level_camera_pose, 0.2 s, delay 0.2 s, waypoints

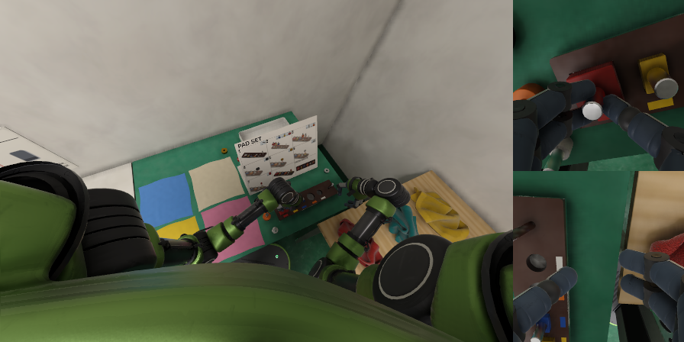R 397 742 255, 0 100 0, 54 0 -84, 34, tips 0 -26 145, 12 25 146, -12 25 146. L 133 801 229, -11 99 2, 99 11 1, 4, tips 0 11 144, 12 -11 146, -12 -10 146. Base. Head 8 62. Camera 1660, 0 88 47, 100 0 0
R599685314500600500554500416034t500500500i500500500m500500500 L533700307489599502599511501004t500500500i500500500m500500500 B500500500 E500500

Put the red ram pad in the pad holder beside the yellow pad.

R599685314501600500554499416034i500501500 L533702307490599502600510500000t500486493i500514494m500512494 B501500500 E499498
